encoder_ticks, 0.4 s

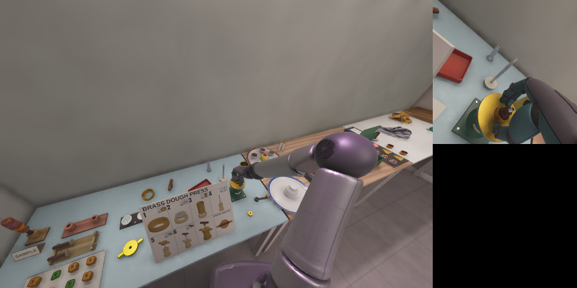R joints 26 39 31 113 -7 0 -26, 545 61 128, 0 0 -100, 89 45 0, 40, tips 15 19 124, 23 74 126, 6 74 125, -10 40 66, -21 39 59. Torso joints 680. Base. Camera 28 158 825, 77 4 -63, 5 -100 0
2344,2496,2403,3329,1964,2048,1751,40,15,19,124,23,74,126,6,74,125,-10,40,66,-21,39,59,680,0,0,2048

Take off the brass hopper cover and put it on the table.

2343,2496,2402,3329,1965,2047,1752,29,15,24,124,23,68,126,6,69,125,-10,40,65,-21,39,59,680,0,0,2048
